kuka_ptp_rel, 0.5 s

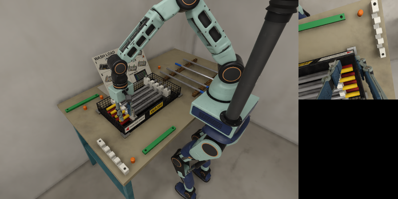R joints -30 37 32 101 -25 50 74, 320 403 158, 0 -1 -100, -1 100 -1, 42. Torso joints 398. Base. Camera -180 715 752, 55 -52 -65, -70 -71 -1

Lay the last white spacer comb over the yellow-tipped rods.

PTP_REL {A1 -14.23, A2 10.33, A3 -1.89, A4 -17.24, A5 -1.57, A6 6.86, A7 7.70}
SET_torso({t1 1.0})
